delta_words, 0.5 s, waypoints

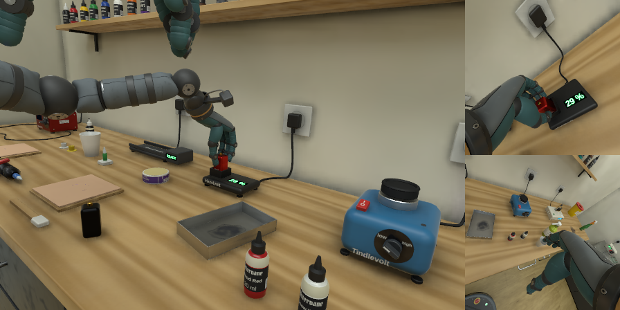R -98 -24 225, 0 100 0, 99 0 13, 96, tips 15 -12 123, 21 106 124, 4 106 125, -13 107 122, -28 104 102. L -19 214 737, 3 100 3, -62 4 -79, 31, tips 15 -24 124, 21 -71 125, 4 -69 125, -12 -68 122, -28 -69 109. Camera 286, 1 27 96, 100 -5 0

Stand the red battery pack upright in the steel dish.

R right 0 tipaway 0 L right 0 close 22t504461484i499522494m500512496r500504500l500504500
